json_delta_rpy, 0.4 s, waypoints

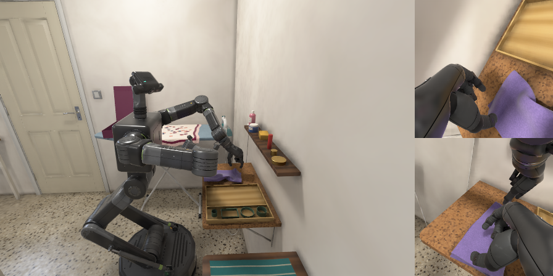R 364 60 81, 1 41 -91, 99 15 8, 29, tips 15 16 124, 15 78 126, 6 44 74, -10 40 66, -22 39 59. L 531 36 80, 5 15 -99, -91 42 1, 29, tips 15 -16 125, 15 -77 126, 7 -44 75, -10 -40 66, -21 -39 59. Base. Camera 343 -934 643, 2 93 -36, 100 -3 -2

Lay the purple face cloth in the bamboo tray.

{"right": {"position": {"x": -10.7, "y": -35.8, "z": -11.8}, "rotation": {"roll": -15.3, "pitch": -1.7, "yaw": 20.0}, "thumb": {"thumb_x": 0.2, "thumb_y": -0.6, "thumb_z": -0.5}, "index": {"index_x": -0.2, "index_y": 0.4, "index_z": -0.2}, "middle": {"middle_x": 0.0, "middle_y": 0.2, "middle_z": -0.6}, "ring": {"ring_x": -0.1, "ring_y": 0.0, "ring_z": 0.0}, "little": {"little_x": 0.3, "little_y": 0.0, "little_z": 0.1}}, "left": {"position": {"x": -0.7, "y": -38.6, "z": -12.0}, "rotation": {"roll": -5.5, "pitch": 2.3, "yaw": -21.2}, "grip": 0.31, "thumb": {"thumb_x": 0.1, "thumb_y": -0.1, "thumb_z": 0.0}, "index": {"index_x": 0.2, "index_y": -0.6, "index_z": 0.0}, "middle": {"middle_x": 0.0, "middle_y": 0.0, "middle_z": 0.1}, "ring": {"ring_x": -0.1, "ring_y": 0.0, "ring_z": 0.1}, "little": {"little_x": 0.8, "little_y": -0.1, "little_z": 0.1}}, "base": {"forward": 0.2, "left": 0.0, "turn_left": 0.0}}
